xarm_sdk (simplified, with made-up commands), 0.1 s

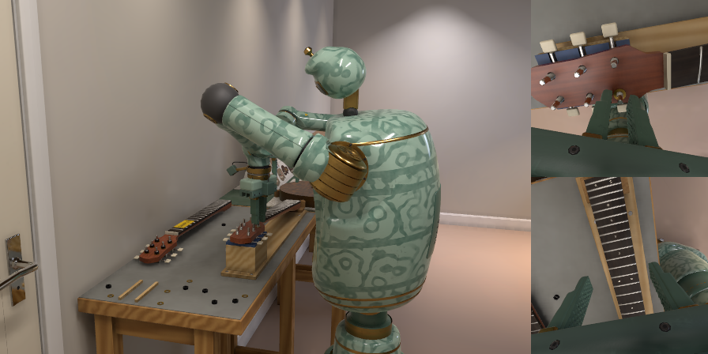R 340 -470 162, 0 0 -100, -100 1 0, 70. L 324 -52 136, 0 0 -100, -40 -92 0, 20. Base. Camera -90 1447 606, 25 -94 -22, -97 -26 1
right.set_servo_cartesian([339.6, -470.0, 162.1, 179.9, -0.1, -90.7])
right.set_gripper_position(538)
left.set_servo_cartesian([324.3, -51.8, 135.8, 179.9, -0.2, -23.4])
left.set_gripper_position(151)
base.move(0.0, 0.0, 0.0)

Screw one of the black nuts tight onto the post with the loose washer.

right.set_servo_cartesian([339.5, -469.7, 162.3, 179.9, -0.1, -90.7])
left.set_servo_cartesian([328.1, -41.9, 163.4, 179.9, -0.2, -20.4])
base.move(0.0, 0.1, 0.0)
